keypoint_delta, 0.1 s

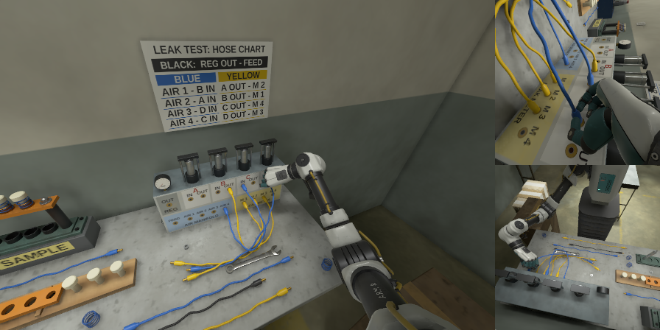R 89 508 605, -27 70 66, -93 0 -38, 4, tips 18 32 107, 18 58 108, 6 44 65, -9 40 59, -21 40 53. Base. Head -22 33. Camera 1498, 0 56 83, 100 0 0

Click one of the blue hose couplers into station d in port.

R500499505492500497501500500t503526482i506476480m500500498r500501499l500501499 B500500500
